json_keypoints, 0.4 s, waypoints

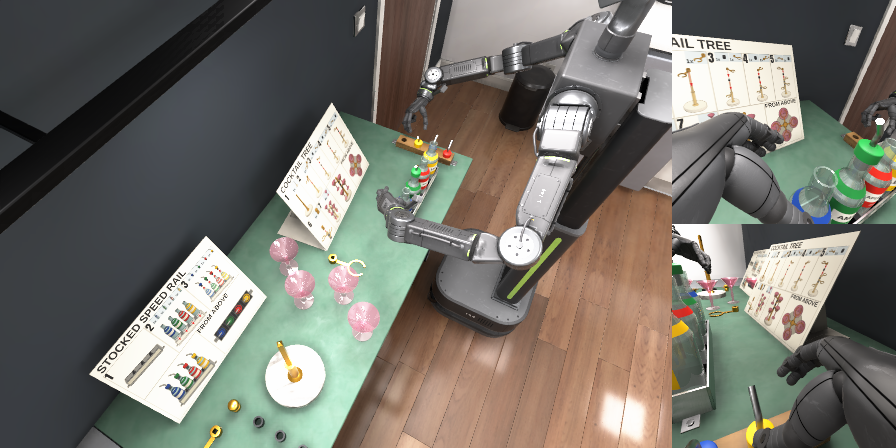R 501 -60 98, -44 52 -73, 67 73 11, 54, tips 13 6 104, 20 72 105, 5 73 106, -8 34 55, -18 33 50. L 405 352 201, -15 -76 -64, -98 19 0, 81, tips 13 11 103, 17 -89 104, 3 -90 105, -10 -90 102, -24 -88 86. Base. Camera 185 1083 1205, 29 -46 -84, -87 -49 -3
{"right": {"points": [553.7, -122.5, 185.8, 476.1, -87.1, 93.7, 525.8, -33.3, 102.0], "thumb": [12.6, 6.3, 104.2], "index": [20.3, 72.4, 105.4], "middle": [5.2, 72.7, 105.6], "ring": [-8.1, 33.6, 55.4], "little": [-17.9, 32.7, 50.2]}, "left": {"points": [422.4, 442.6, 277.8, 355.5, 361.3, 201.3, 454.3, 342.3, 201.3], "thumb": [12.8, 10.8, 103.2], "index": [17.4, -88.8, 104.3], "middle": [3.4, -89.5, 105.5], "ring": [-10.3, -90.2, 102.3], "little": [-23.8, -88.0, 85.7]}, "base": [0.0, 0.0, 0.000]}

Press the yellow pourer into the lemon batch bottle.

{"right": {"points": [556.1, -134.0, 166.9, 477.7, -100.2, 74.8, 527.0, -45.6, 82.6], "thumb": [12.5, 6.3, 104.2], "index": [20.3, 73.4, 105.3], "ring": [-8.1, 33.8, 55.9], "little": [-17.6, 32.8, 50.4]}, "left": {"points": [422.3, 442.7, 277.6, 355.4, 361.3, 201.2, 454.2, 342.2, 201.3], "thumb": [12.8, 10.5, 103.2], "index": [17.3, -88.8, 104.4], "middle": [3.5, -89.2, 105.2], "ring": [-10.3, -90.1, 102.3], "little": [-23.6, -87.5, 85.8]}, "base": [0.0, 0.1, 0.000]}
